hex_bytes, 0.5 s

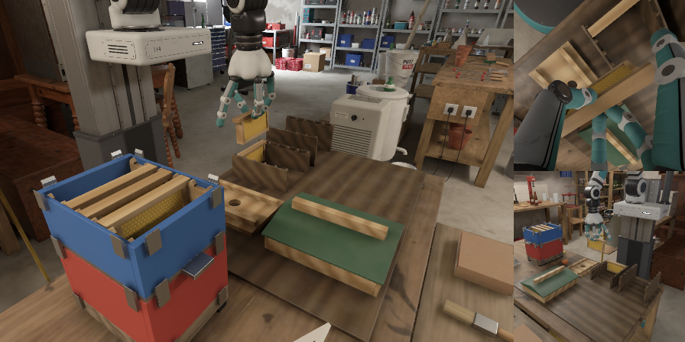R -9 228 749, 5 100 8, 84 1 -54, 18, tips 0 -18 145, 89 -29 145, 9 13 146, -10 13 146, -90 -29 145. Base. Camera 467, 0 47 88, 100 -1 0

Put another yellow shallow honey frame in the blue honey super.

2DA9BE5BA7E88087FAFB480080080080080080080E7FD80B800800800800800800800800800
